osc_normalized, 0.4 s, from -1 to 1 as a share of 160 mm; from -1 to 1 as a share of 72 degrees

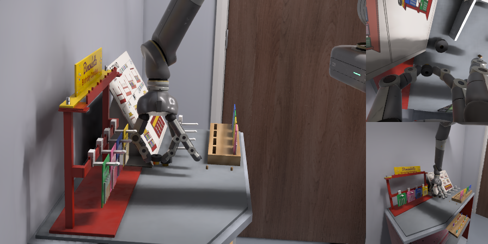R 580 -195 59, 2 21 -98, -100 6 -1, 23, tips 0 -25 176, 30 110 169, 0 22 178, -30 109 170. Base. Camera 775 1271 564, -17 -95 -27, -99 17 4

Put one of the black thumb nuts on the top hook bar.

[-0.002, -0.001, 0.069, 0.000, 0.000, 0.000, 0.89, 0.000, -0.006, 0.006, 0.000, 0.009, -0.011, 0.000, 0.013, 0.006, 0.000, 0.007, -0.002, 0.000, 0.000, 0.000]
